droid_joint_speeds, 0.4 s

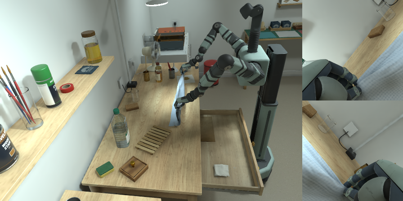R joints 133 40 15 116 10 34 -36, 556 -275 928, 28 -1 -96, 96 0 28, 0, tips 12 39 102, 18 48 106, 2 47 105, -10 42 102. L joints 135 31 7 116 4 33 -30, 555 270 927, 27 0 -96, -96 0 -27, 0, tips 13 -41 101, 18 -51 105, 3 -48 105, -10 -44 102. Torso joints 726. Base. Camera 429 1569 1858, 20 -81 -54, -98 -17 -10

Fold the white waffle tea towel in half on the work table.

[-0.27, 0.21, -0.13, 0.21, -0.59, 0.45, -0.56, 1.00, 0.000, 0.000, 0.000, 0.000, 0.000, 0.000, 0.000, 0.000, 0.000, 0.000, 0.000, 0.000, -0.26, 0.18, -0.15, 0.21, -0.58, 0.50, -0.53, 1.00, 0.000, 0.000, 0.000, 0.000, 0.000, 0.000, 0.000, 0.000, 0.000, 0.000, 0.000, 0.000, 0.000, 0.000, 0.000, 0.000]
